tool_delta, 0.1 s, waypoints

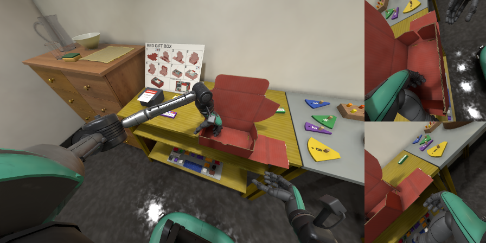R 258 496 145, -52 46 71, 85 36 39, 64, tips 15 8 124, 21 87 126, 4 87 125, -12 88 122, -27 89 109. L 77 467 343, -36 93 -4, -92 -36 -12, 88, tips 15 5 124, 21 -98 125, 3 -98 125, -13 -99 121, -28 -98 105. Base. Camera 1222, -6 74 67, 100 8 0

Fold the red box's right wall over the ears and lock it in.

R497505509496509507501t500501500i500500500r500500500l500500500 L500501511495501500504t500499500i500500499m500492501r500501500 B500500500
